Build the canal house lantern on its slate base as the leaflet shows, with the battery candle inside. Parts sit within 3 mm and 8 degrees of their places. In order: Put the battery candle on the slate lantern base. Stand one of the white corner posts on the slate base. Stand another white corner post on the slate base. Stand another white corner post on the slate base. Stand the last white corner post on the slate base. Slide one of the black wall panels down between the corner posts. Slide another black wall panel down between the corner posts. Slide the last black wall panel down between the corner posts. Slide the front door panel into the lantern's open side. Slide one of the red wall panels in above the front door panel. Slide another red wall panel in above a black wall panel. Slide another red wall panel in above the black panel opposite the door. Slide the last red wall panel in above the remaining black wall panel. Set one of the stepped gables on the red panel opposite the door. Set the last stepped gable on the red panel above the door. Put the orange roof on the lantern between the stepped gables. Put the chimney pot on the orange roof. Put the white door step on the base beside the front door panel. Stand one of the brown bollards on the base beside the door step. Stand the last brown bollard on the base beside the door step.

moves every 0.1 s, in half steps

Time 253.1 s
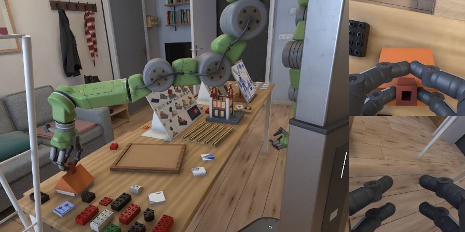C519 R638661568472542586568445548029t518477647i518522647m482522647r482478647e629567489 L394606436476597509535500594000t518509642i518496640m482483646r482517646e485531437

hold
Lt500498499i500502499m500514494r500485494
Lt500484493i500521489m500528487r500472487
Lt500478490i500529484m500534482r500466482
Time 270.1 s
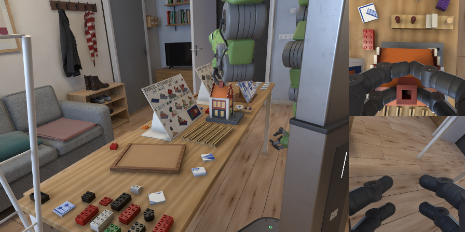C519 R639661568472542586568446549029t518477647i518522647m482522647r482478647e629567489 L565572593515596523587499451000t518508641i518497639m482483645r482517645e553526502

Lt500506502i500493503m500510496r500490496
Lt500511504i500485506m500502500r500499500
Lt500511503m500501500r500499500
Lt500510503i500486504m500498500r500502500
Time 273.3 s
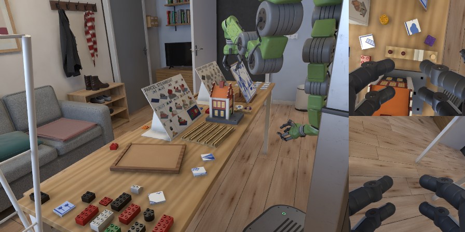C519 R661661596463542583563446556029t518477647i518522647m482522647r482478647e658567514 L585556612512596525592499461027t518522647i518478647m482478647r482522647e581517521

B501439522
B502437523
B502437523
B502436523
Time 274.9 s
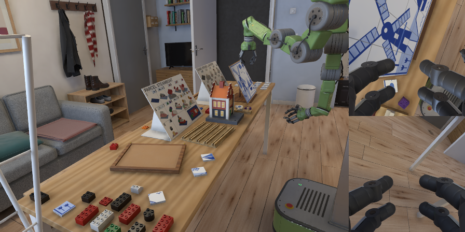C519 R698661661445542572549446568029t518477647i518522647m482522647r482478647e714567582 L620556660506596527598499482027t518522647i518478647m482478647r482522647e637517571

B500485506
B500492503
hold
hold
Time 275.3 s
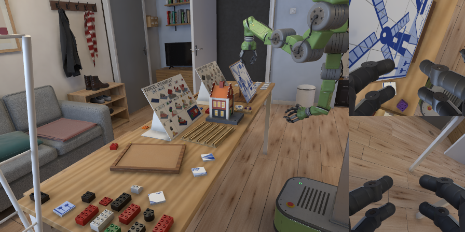C519 R699661663445542572548446569029t518477647i518522647m482522647r482478647e716567585 L621556661506596527599499483027t518522647i518478647m482478647r482522647e640517573

L497494482500502500500
L494490466499508502500
L489494441498528509500
L480502418496548514500
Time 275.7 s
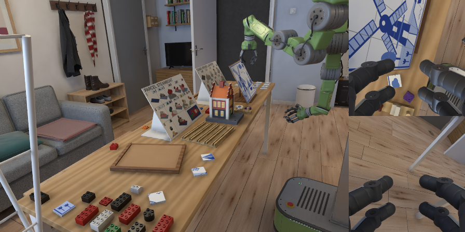C519 R699661663445542572548446569029t518477647i518522647m482522647r482478647e716567586 L618556652505597525595503469028t518522647i518478647m482478647r482522647e640518569

L474516406493568519500
L473528404490582522500
L476540407487590520500
L479548410489590518500
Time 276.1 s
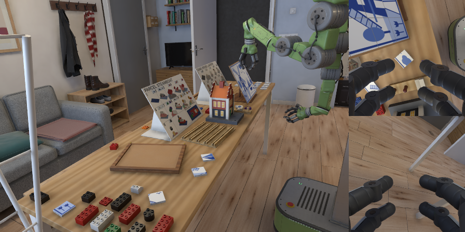C519 R699661663445542572548446569029t518477647i518522647m482522647r482478647e716567586 L613562632503599517560512421028t518522647i518478647m482478647r482522647e640526557

L484556413488592516500
L488564412488592514500
L491576413487592512500
L494590416486590508500
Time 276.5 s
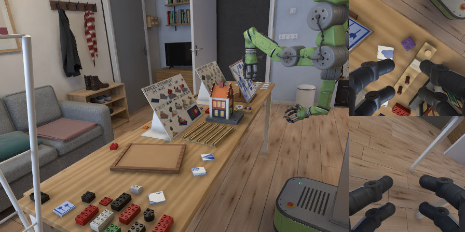C519 R699661663445542572548446569029t518477647i518522647m482522647r482478647e716567586 L610577614501600508495508400028t518522647i518478647m482478647r482522647e643537546

L497606426487580506500
L500616437489566505500
L502614458492544502500
L502600479496524501500
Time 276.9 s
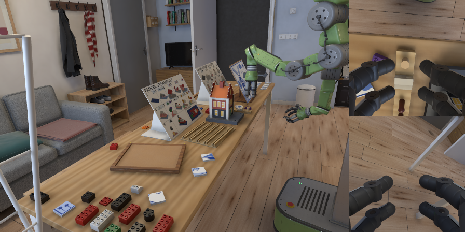C519 R699661663445542572548446569029t518477647i518522647m482522647r482478647e716567586 L610598603501600501457501410028t518522647i518478647m482478647r482522647e646553537

L502572491
L501544496
L501520498500502500500
hold
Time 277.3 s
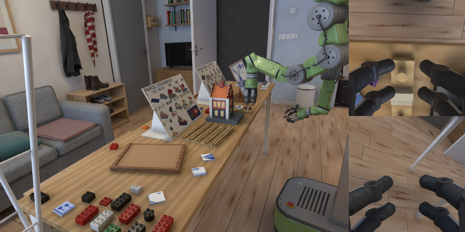C519 R699661663445542572548446569029t518477647i518522647m482522647r482478647e716567586 L610610602500600500452500412028t518522647i518478647m482478647r482522647e647558535

hold
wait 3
L501500502
Le501514502
L502498499
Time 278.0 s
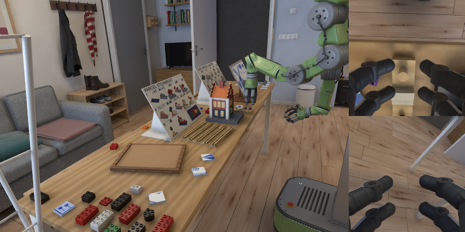C519 R699661663445542572548446569029t518477647i518522647m482522647r482478647e716567586 L610610602500600500452500412028t518522647i518478647m482478647r482522647e647558536

hold
hold
L502510499
L502522501
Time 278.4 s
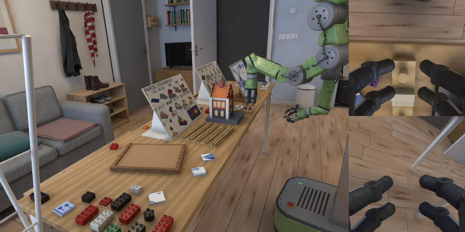C519 R699661663445542572548446569029t518477647i518522647m482522647r482478647e716567586 L610611602500600500452500412028t518522647i518478647m482478647r482522647e647559536

L503530503
L503532503
L502532501
L502528499
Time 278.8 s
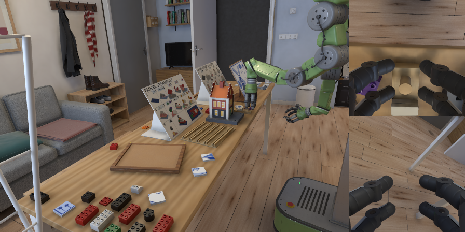C519 R699661663445542572548446569029t518477647i518522647m482522647r482478647e716567586 L611618603501600500452500412028t518522647i518478647m482478647r482522647e647561536

L502522499
L502516499
hold
hold
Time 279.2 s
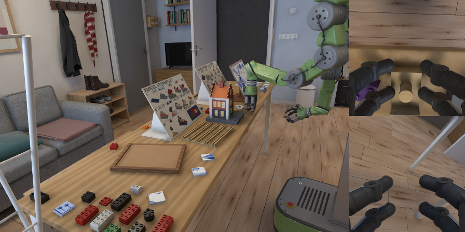C519 R699661663445542572548446569029t518477647i518522647m482522647r482478647e716567586 L611621603500600500452500412028t518522647i518478647m482478647r482522647e647562536

L501500498
Lt500495500i500505500m500505500r500495500
hold
Lt500495500i500505500m500505500r500495500
Lt500495500i500505500m500505500r500495500
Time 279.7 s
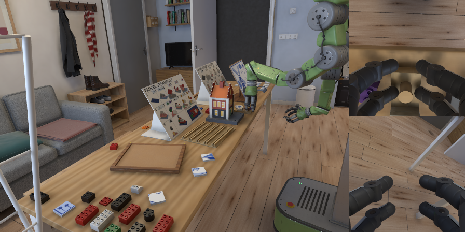C519 R699661663445542572548446569029t518477647i518522647m482522647r482478647e716567586 L611621603500600500452500412018t518517647i518483647m482483647r482517647e647562536

Lt500495500i500505500m500505500r500495500
Lt500495500i500505500m500505500r500495500
Lt500495500i500506500m500505500r500495500
Lt500495500i500506500m500501500r500499500
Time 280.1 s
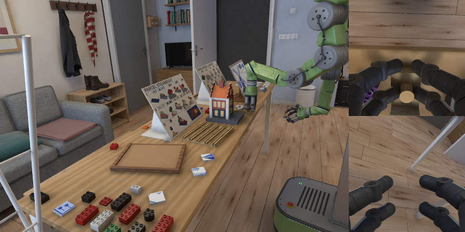C519 R699661663445542572548446569029t518477647i518522647m482522647r482478647e716567586 L611621603500600500452500412005t518510647i518489647m482486647r482514647e647562536

Lt500495500i500506500
Lt500495500i500506500m500500499r500500499
Lt500499499i500503498m500506498r500495498
Lt500496497i500507496m500511496r500489496
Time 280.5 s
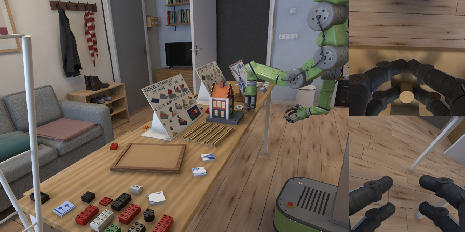C519 R699661663445542572548446569029t518477647i518522647m482522647r482478647e716567586 L611621603500600500452500412000t518507647i518493647m482486647r482514647e647562536

Lt500497498i500505497m500509497r500491497
Lt500498499i500503499m500507498r500493498
hold
Li500503499
hold
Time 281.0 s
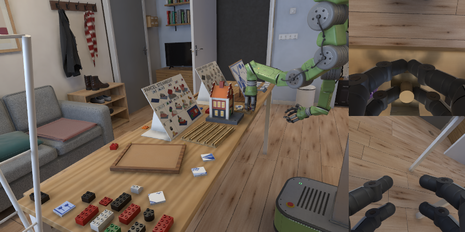C519 R699661663445542572548446569029t518477647i518522647m482522647r482478647e716567586 L611621603500600500452500412000t518507646i518493646m482487647r482513647e647562536

L501490498
L501478498
L499462502
L493446506500496500500
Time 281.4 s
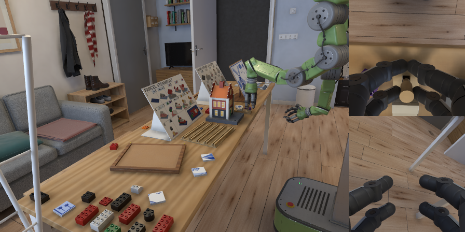C519 R699661663445542572548446569029t518477647i518522647m482522647r482478647e716567586 L611615604500600500452500412000t518507646i518493646m482487647r482513647e647561536

L483430513500486500500e486478523
L470414524500474500500
L453402533500464500500
L440394530500454500500
